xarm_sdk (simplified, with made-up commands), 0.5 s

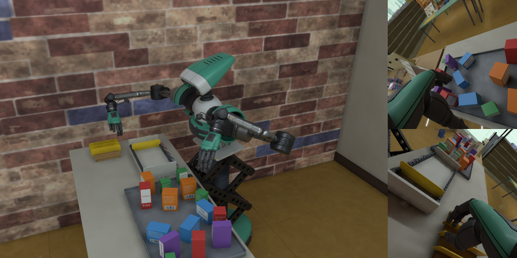R 456 -374 927, -2 4 -100, 14 99 3, 16, tips 15 31 124, 24 63 126, 6 62 125, -10 41 65, -21 40 59. L 299 401 1086, -1 1 -100, -87 -50 0, 96, tips 15 12 123, 21 -106 124, 4 -106 125, -13 -107 122, -28 -104 102. Base. Camera 1004 1550 1914, -44 -78 -44, -87 49 0
right.set_servo_cartesian([456.4, -374.2, 926.6, 178.1, -1.3, 172.0])
right.set_gripper_position(141)
right.move_thumb(15.3, 31.4, 123.9)
right.move_index(24.3, 62.6, 125.8)
right.move_middle(6.0, 61.9, 125.1)
right.move_ring(-10.1, 40.9, 65.4)
right.move_little(-21.3, 39.5, 59.0)
left.set_servo_cartesian([299.3, 401.4, 1086.1, -180.0, 0.9, -60.0])
left.set_gripper_position(850)
left.move_thumb(15.0, 12.0, 123.1)
left.move_index(21.1, -105.7, 124.2)
left.move_middle(4.0, -106.2, 125.3)
left.move_ring(-12.5, -106.9, 121.5)
left.move_little(-28.1, -104.4, 102.2)
base.move(0.0, 0.0, 0.0)

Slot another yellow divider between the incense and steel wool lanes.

right.set_servo_cartesian([556.7, -335.9, 911.3, 180.1, -0.1, 173.5])
right.set_gripper_position(140)
right.move_thumb(15.4, 31.2, 123.9)
right.move_index(24.3, 62.7, 125.8)
right.move_middle(6.0, 61.3, 125.1)
right.move_ring(-10.1, 40.0, 65.8)
right.move_little(-21.7, 39.6, 58.2)
left.set_servo_cartesian([299.4, 402.0, 1085.8, -180.0, 0.9, -60.0])
base.move(0.0, 0.1, 0.0)
